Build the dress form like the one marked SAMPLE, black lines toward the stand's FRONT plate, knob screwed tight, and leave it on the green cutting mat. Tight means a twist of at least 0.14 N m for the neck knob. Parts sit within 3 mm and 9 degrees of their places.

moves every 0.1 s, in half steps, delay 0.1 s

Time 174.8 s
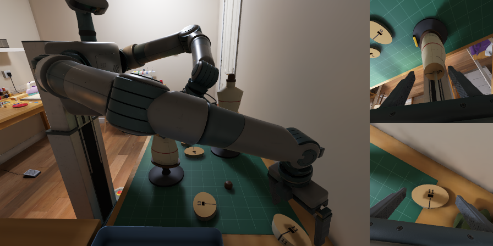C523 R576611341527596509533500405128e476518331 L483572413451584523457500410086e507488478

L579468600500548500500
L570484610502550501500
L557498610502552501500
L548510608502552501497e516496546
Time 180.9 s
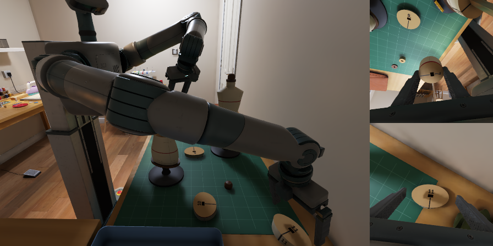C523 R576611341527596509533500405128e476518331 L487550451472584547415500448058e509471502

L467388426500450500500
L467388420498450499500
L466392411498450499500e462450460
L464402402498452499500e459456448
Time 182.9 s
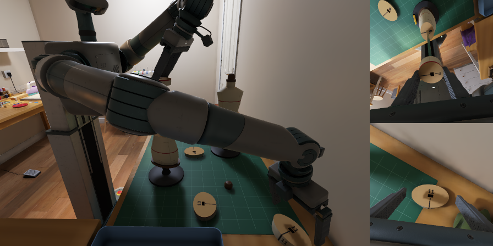C523 R576611341527596509533500405128e476518331 L475524413450584521462500408058e497459484

L499526502
L497526503
L497528503
L497532503
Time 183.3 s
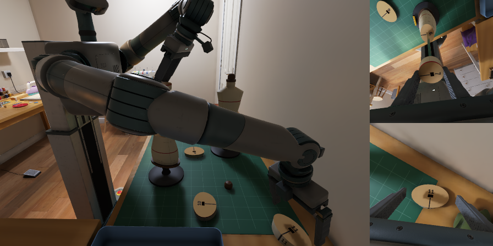C523 R576611341527596509533500405128e476518331 L475528413450584521461500408058e498461483

L499538504
L499556504
L499578504
L498604501
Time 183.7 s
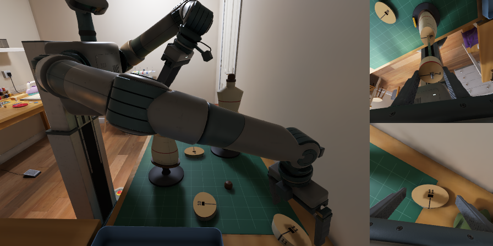C523 R576611341527596509533500405128e476518331 L475535413450584521462500408058e500463483

L498622501498500499500e523562484
L498632501
L497632503
L499618504
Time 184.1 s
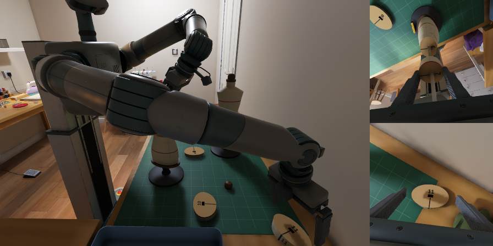C523 R576611341527596509533500405128e476518331 L475555413449584521461500408058e503472481

L499602504
L499576502
L498554501
L498530501
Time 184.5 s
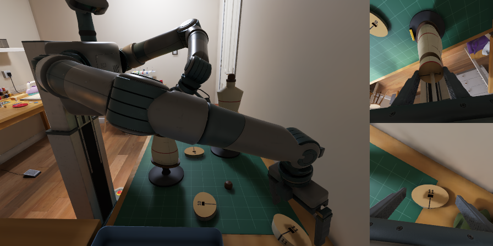C523 R576611341527596509533500405128e476518331 L475570413450584521461499408058e506482479

hold
hold
hold
L499500504500500500526
hold
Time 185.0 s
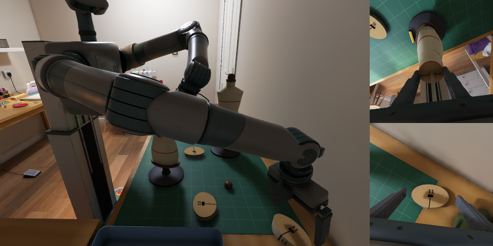C523 R576611341527596509533500405128e476518331 L475573413450584520461499408058e507484479

hold
hold
L499496502
L509484496
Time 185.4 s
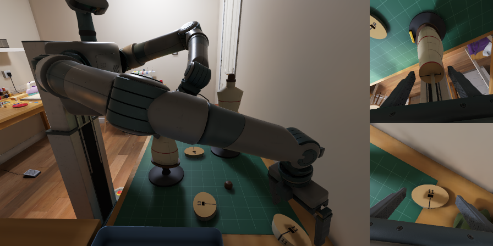C523 R576611341527596509533500405128e476518331 L475573413450584521461500408084e507484479

L525470493
L547452497499504498500
L564442510497510495500
L572444546495518490500
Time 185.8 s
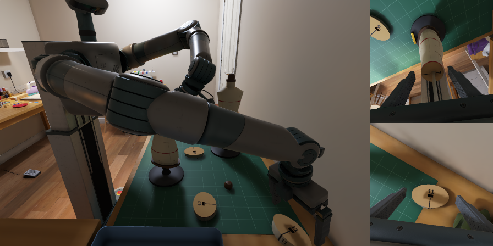C523 R576611341527596509533500405128e476518331 L481568413451585521460500408084e506482479

L572456583492524485500
L561478618489530482500e518448597
L551498634487534480500
L536518640485538479500
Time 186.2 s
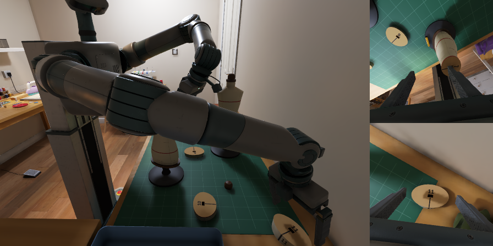C523 R576611341527596509533500405128e476518331 L491563425460589523449499414084e508477488

L526534639484540477500
L515548636481540478500
L508558631481538480500
L500564627480536482500
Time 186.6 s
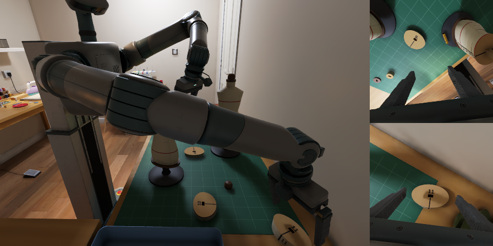C523 R576611341527596509533500405128e476518331 L495570449478595521430500429084e510470513

L497568626482534484500e507508619
L496564620483530487500
L498556614484524489500
L503542597488516492500
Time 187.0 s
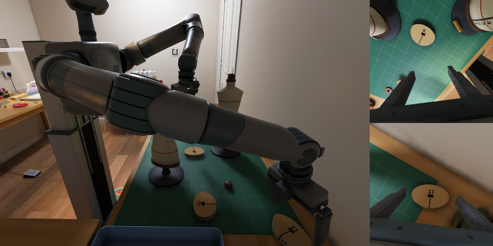C523 R576611341527596509533500405128e476518331 L494579466489598515420500440084e510470527

L505528576493510496500
L504514549
hold
hold
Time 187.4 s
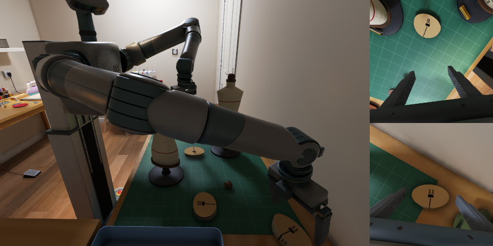C523 R576611341527596509533500405128e476518331 L495584478492599511416499445084e509473542

hold
hold
hold
L515502506499502498500
L533508514497504497503
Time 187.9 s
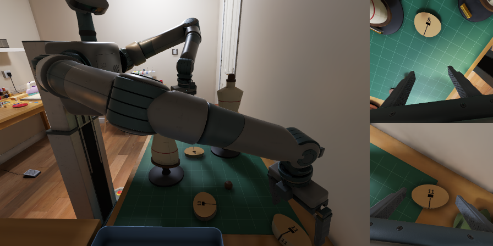C523 R576611341527596509533500405128e476518331 L495584478492599512416500445084e509473543

L562516529490508493500e495520553
L584526541484512491500e490532585
L604534551477516487500e485560616
L617540557473520486500e479586636
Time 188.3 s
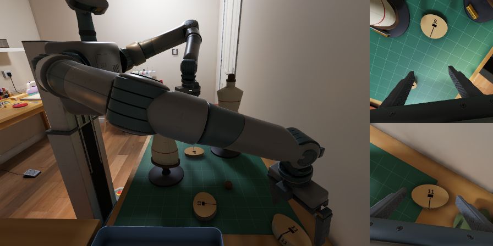C523 R576611341527596509533500405128e476518331 L503586481495600508414500448087e508476550

L626542555469522485500
L629544550467524484500
L629544542465526484500
L630542532463528485500
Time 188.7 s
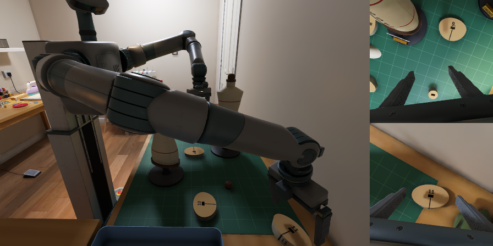C523 R576611341527596509533500405128e476518331 L522593490502600492409499459087e503488570

L632538518460530486500e480576555
L636536506462532487500
L638534490464532489500
L638530476465530490500
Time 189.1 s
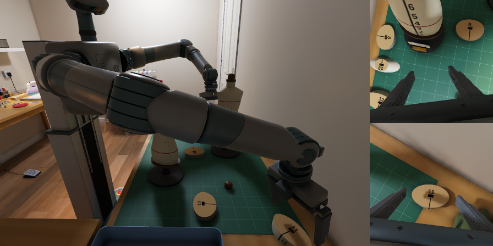C523 R576611341527596509532500405128e476518331 L542600494506596471403498474087e499501581

L634526456467528492500
L629522437471526494500
L621520421474524497500
L610518407478522498500
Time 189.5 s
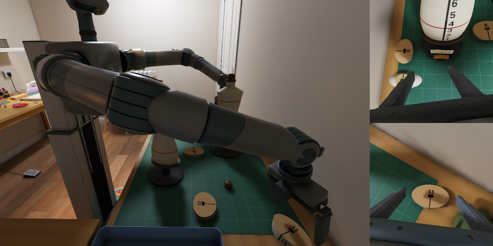C523 R576611341527596509533500405128e476518331 L567605489503588453400499492087e505518572

L597516397482516499500
L580516396486512498500
L557518410
L537520430
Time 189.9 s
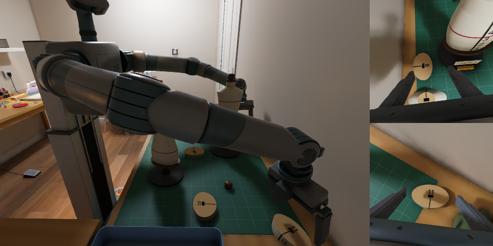C523 R576611341527596509533500405128e476518331 L582608477499584446400499501087e512527556

L517514455
hold
hold
L499498498
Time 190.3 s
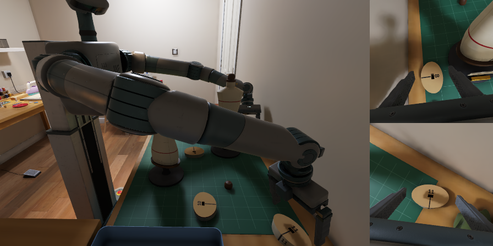C523 R576611341527596509533500405128e476518331 L587611469499583444400500502087e515531545

hold
hold
L499516498
L499534496
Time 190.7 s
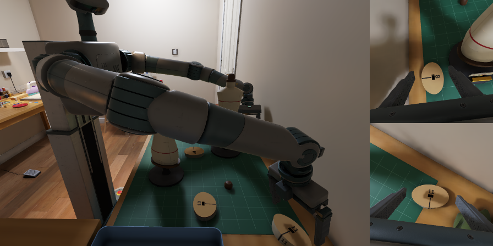C523 R576611341527596509533500405128e476518331 L587611468499583444400500502087e515532544

L499554496
L499560498
L498554499500500500500
L498540501
